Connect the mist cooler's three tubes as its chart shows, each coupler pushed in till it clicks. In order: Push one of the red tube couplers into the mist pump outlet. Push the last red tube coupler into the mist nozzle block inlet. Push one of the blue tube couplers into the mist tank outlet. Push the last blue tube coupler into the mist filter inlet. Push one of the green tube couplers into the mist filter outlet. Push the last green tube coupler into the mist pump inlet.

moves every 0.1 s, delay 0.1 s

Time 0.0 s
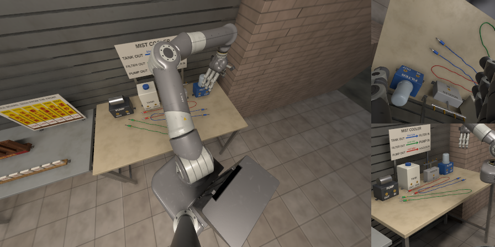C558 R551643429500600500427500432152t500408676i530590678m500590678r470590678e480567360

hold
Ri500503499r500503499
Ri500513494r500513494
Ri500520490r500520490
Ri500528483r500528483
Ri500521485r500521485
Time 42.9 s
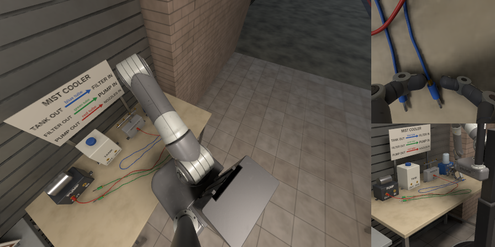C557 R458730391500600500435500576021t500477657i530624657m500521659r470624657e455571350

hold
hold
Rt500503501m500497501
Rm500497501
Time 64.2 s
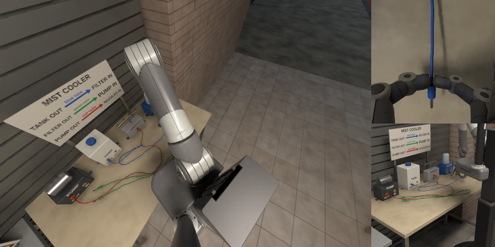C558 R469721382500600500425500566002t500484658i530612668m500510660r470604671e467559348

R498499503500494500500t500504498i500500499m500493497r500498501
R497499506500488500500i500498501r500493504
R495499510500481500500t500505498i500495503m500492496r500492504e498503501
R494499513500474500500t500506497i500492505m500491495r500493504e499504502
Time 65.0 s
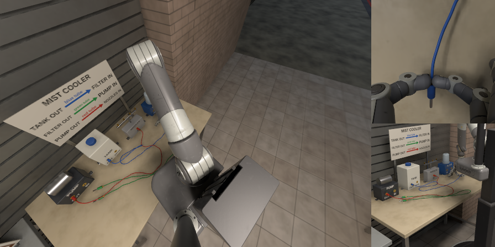C558 R465720390501600500401501517000t500485658i530603673m500508660r470596676e468560350

R492499516500466500500e509503508
R493499517501466501500e510504508
R492498517501467501500t500508495i500498500m500486492
R492498516501467501500t500506497i500499500m500490495r500502499
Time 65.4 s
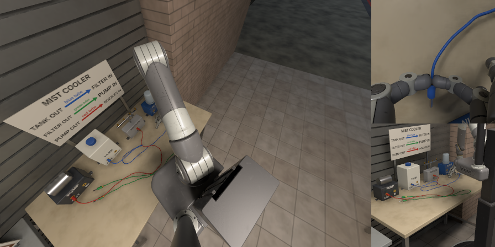C558 R461720397500600501407500464000t500486658i530599675m500508660r470595676e472562353

R493499515501469500500t500504498i500503498m500493497r500506497
R494499513501473500500i500508496r500510495
R494499510500479501500i500509495m500492496r500510495
R497499507500486501500
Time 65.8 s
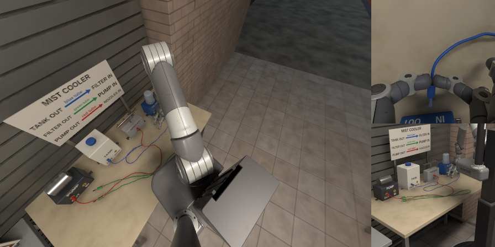C558 R458719404499600502437501422000t500485658i530603672m500509661r470603673e478564358

R499500503500494500500t500506497m500490495
R499500500
Rt500507496i500497502m500489493r500498501
Rt500505497i500493504m500492495r500496502
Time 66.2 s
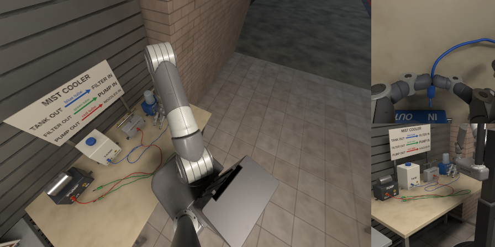C558 R457719406498600501444500417000t500485658i530607670m500508661r470607670e478565358

R499500501500499500500i500492505r500495503
R493500504501498501500i500493504r500494503
R486499508501497501500i500495502r500494503
R481499512501497501500
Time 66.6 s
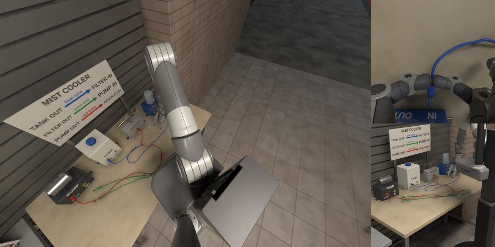C558 R456719406498600502445500416000t500485658i530599674m500509661r470602673e478565359

R477499514501496501500i500497501r500496502
R479500513500497501500
R483500510500499501500
R487500507
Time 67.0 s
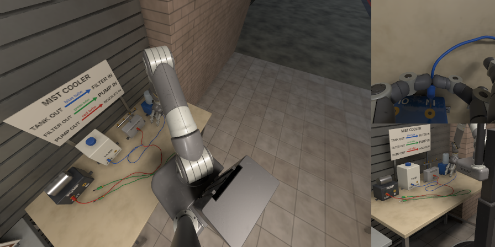C558 R447719412496600502450500414000t500485658i530595676m500509661r470597676e475569360

R490499505
R493499504501499502500
R496500503502497504500
R499500502
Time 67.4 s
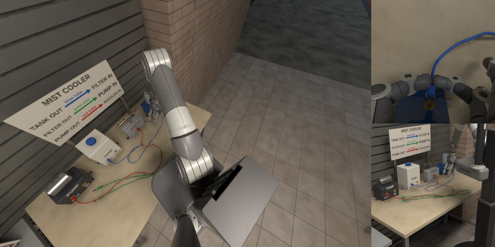C558 R442719415494600503451500413000t500485658i530595676m500509661r470596676e475570361

hold
hold
hold
R496499503502497503500t500504498i500501499m500494497
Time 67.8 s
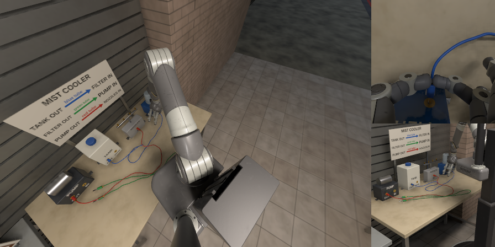C558 R442719415493600504452500412000t500485658i530595676m500509661r470596676e476570361

R491499505503495506500i500507497r500506497
R488499506i500510495r500509495
R486499506501499502500i500511494r500511494
R484498507i500510494r500510494
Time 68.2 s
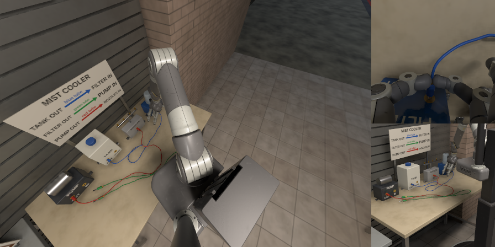C558 R439719417488599506456500410000t500485658i530601673m500509661r470601674e478571363

R481497509i500508495r500508495
R481499509i500506496r500506496
R481498510i500504497m500493496r500504497e488506499
R480498509t500504498i500502499m500492495
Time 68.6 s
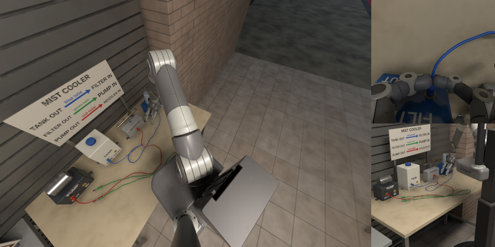C557 R436719418488599506455499411000t500486657i530611667m500509661r470611667e476573363

R480498509t500504498m500491495
Rt500505498i500499501m500490495r500499501
R481497508
R487498505i500497502m500488494r500497502
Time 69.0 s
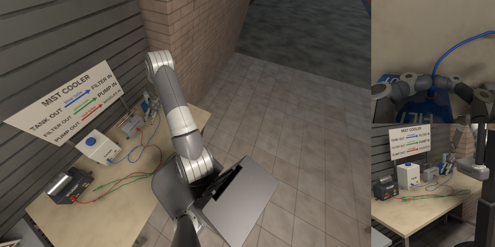C557 R435719419488599506455499411000t500487657i530613666m500510661r470613666e474573363

R493499502
R497499500t500506497i500497502m500487493r500497502
R500500499t500507496i500497502m500486492r500497502
Rt500508496i500496502r500497502
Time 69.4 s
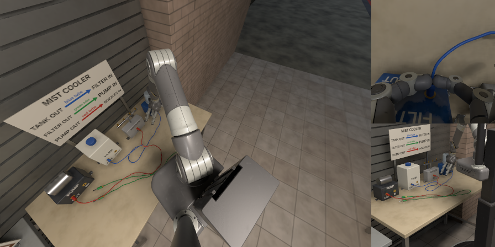C558 R437719418486599507456500410000t500486658i530610668m500509661r470610668e477571362

R500500500i500496502m500486491r500497502
Rt500509495i500497502m500485491r500497502
Ri500498502r500497502
R501500499i500498501r500497501
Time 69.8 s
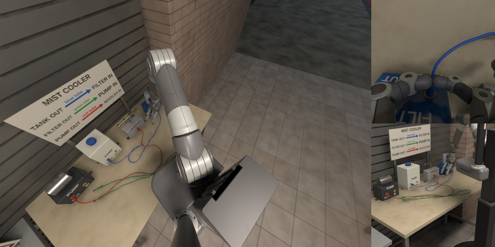C558 R437719418486599507456500410000t500486658i530606670m500509661r470607670e478571362

R503500498t500505496i500503498m500491493r500503498
R506500496t500497499i500513491m500503497r500514491
R510499493t500491500i500516489m500512500r500519487
R513496492500500499500t500490500i500514489m500514501r500515488
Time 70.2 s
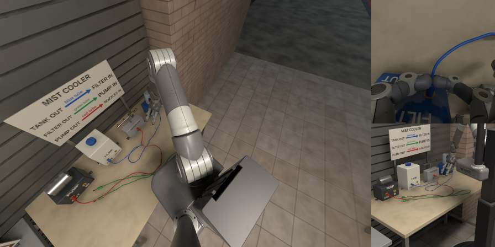C558 R439719417487599506456500410000t500485657i530613666m500509658r470614666e479570362

R512488492499500498500t500492501i500509493
R512480491498499497500t500496500m500504500
R511478484498498497500t500499500m500501500r500503497
R507480475498497497500r500503497
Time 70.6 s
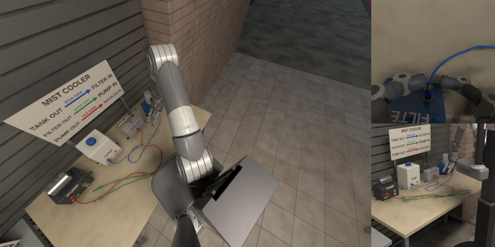C558 R443714414489599505457500410021t500477658i530625657m500521660r470620661e480565359

R497486463499494497500r500503497
R488491453499491498500r500503497
R484493446499489499500r500503497
R483494444500488499500r500503497
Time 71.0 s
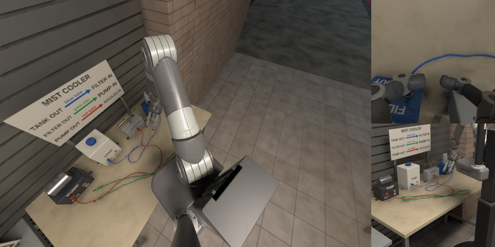C558 R443707398492600503465500406021t500476658i530625657m500521660r470618663e479555351

R480495444500488499500r500503497
R475496445499488499500r500504496e479488474
R472498447499488498500
R470500447499488498500r500506495
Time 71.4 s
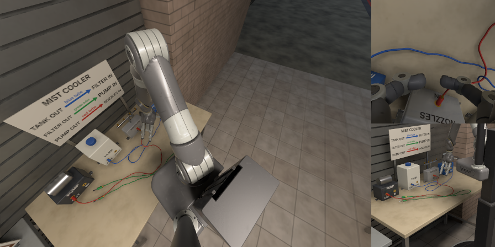C558 R432704370493600502485501401021t500476658i530625657m500521660r470615665e468547336

R470500448499488499500
R469500448499488499500
R469500449500488499500r500505496
R469500449500488499500r500505496
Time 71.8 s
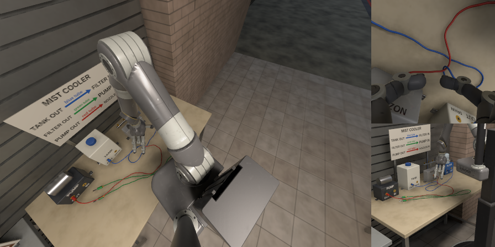C558 R420705350495600500502500400021t500476658i530625657m500521660r470618663e460546328

R469500449500488499500r500505496
R469500449500488500500r500504496e479502470
R469500448499488500500r500503497e480503470
R468500448499488499500e481505472
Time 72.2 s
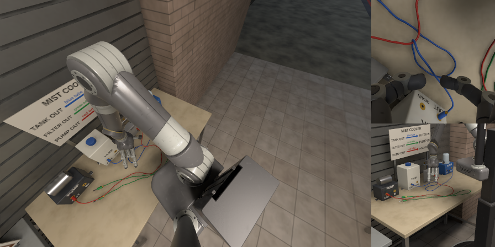C558 R406705327496600500520501402021t500476658i530625657m500521660r470623659e451547314

R468500448500488499500e482507473
R468500449500488499500e483508473
R466501451500488500500
R464503453500488500500
